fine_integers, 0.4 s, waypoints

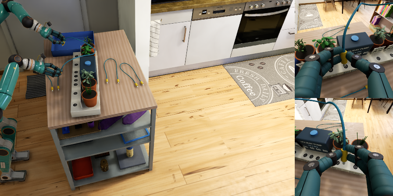R 601 -136 294, 81 22 -54, 27 -96 2, 6, tips 0 -11 144, 12 11 146, -12 12 146. L 601 180 291, 82 -23 -53, -27 -96 0, 5, tips 0 12 144, 12 -10 146, -12 -11 147. Base. Camera 882 -1432 1293, 13 70 -70, 99 -16 2
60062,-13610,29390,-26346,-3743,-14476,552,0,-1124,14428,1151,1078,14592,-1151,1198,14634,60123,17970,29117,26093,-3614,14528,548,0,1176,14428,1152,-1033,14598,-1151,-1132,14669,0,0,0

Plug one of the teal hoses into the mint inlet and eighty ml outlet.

65777,-1293,19478,-24340,-4684,-16535,0,0,1770,12617,1152,-1279,13412,-1151,-1279,13349,65380,22567,18117,23505,-4956,17177,0,0,-1830,12573,1151,1357,13367,-1152,1520,13312,4,-3,0
